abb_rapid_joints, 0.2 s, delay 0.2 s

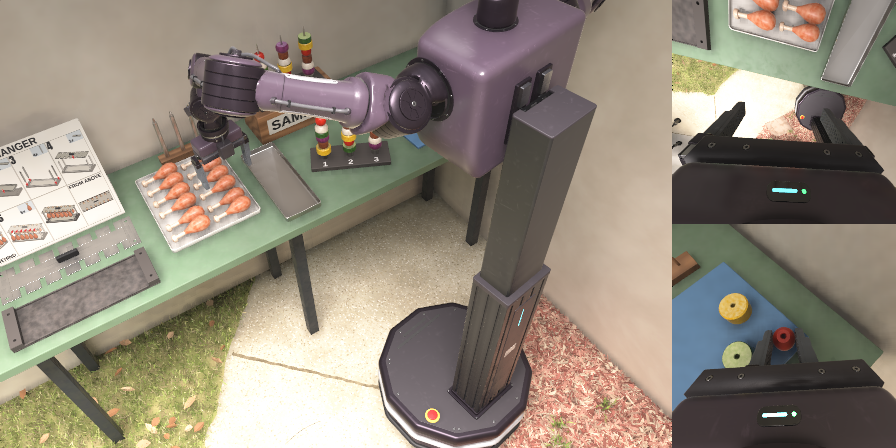R joints 52 70 -121 82 6 -42 -42, 403 -565 28, 49 -52 -71, -73 -68 0, 31. L joints -39 122 17 100 -60 20 121, 452 429 293, 0 0 -100, 0 -100 0, 110. Torso joints 946. Base. Camera -533 803 1245, 54 -37 -76, -63 -77 -7
T_ROB_R: MoveAbsJ [52.4,69.8,-121.0,82.4,6.2,-42.4,-42.4], vmax, fine, tool0;
T_ROB_R: g_MoveTo 31.3;
T_ROB_L: MoveAbsJ [-39.1,122.2,17.0,99.6,-59.6,19.8,120.9], vmax, fine, tool0;
T_ROB_L: g_MoveTo 110.0;
Set_torso [946.2];
Set_base [0.0,0.0,0.0];

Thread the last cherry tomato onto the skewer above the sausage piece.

T_ROB_R: MoveAbsJ [53.5,71.8,-120.7,84.9,5.7,-42.9,-43.6], vmax, fine, tool0;
T_ROB_R: g_MoveTo 23.2;
T_ROB_L: MoveAbsJ [-39.0,122.2,16.9,99.7,-59.6,19.8,120.8], vmax, fine, tool0;
